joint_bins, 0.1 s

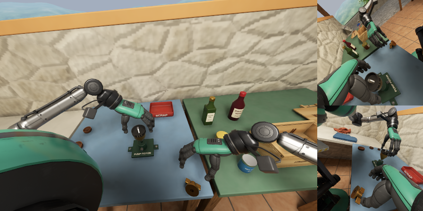R joints 82 32 -89 104 119 -55 -35, 328 75 901, -39 12 -91, -12 98 18, 68, tips 15 5 124, 21 88 126, 4 88 125, -13 89 122, -28 91 109. L joints -43 63 59 134 101 -73 -33, 331 315 957, 0 0 -100, -60 80 0, 86, tips 15 4 124, 21 -98 125, 4 -97 125, -12 -98 122, -27 -94 107. Torso joints 235. Base. Camera 134 51 1302, 64 49 -59, 56 -83 -8

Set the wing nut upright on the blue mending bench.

127 127 126 126 129 128 125 181 128 128 128 128 128 128 128 128 128 128 128 128 128 128 128 128 128 128 128 128 128 128 229 128 128 128 128 128 128 128 128 128 128 128 128 128 128 128 128 128 128 128
